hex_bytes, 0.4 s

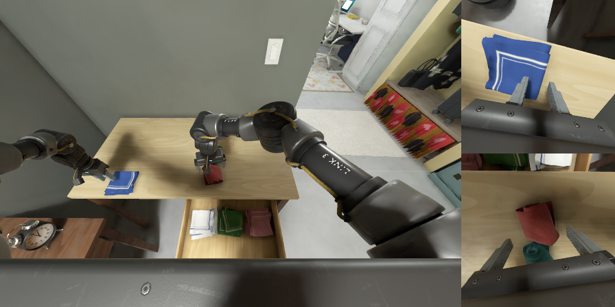R -93 631 407, -2 99 10, -97 0 -22, 108. L -610 677 370, 6 100 4, -100 6 0, 39. Base. Head 0 52. Camera 1503, 0 79 61, 100 0 0

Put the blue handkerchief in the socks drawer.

8287F791B7FE7EC7B7041837806988800800800A4B800800800800800
